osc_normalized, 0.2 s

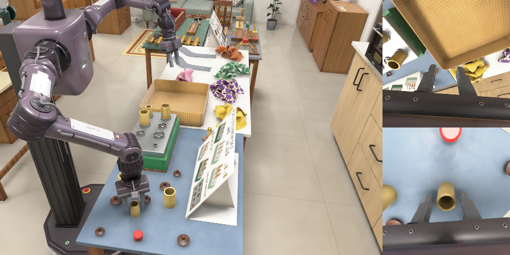R 360 -403 54, 0 0 -100, -93 -37 0, 48. L 483 306 307, 20 -17 -96, 66 76 0, 36. Base. Camera 537 -1143 937, 2 81 -58, 100 -1 3

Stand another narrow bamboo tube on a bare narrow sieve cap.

[0.000, 0.000, 0.000, 0.000, 0.000, 0.000, 0.45, 0.000, 0.000, 0.000, 0.000, 0.000, 0.000, 0.34, 0.000, 0.000, 0.000]
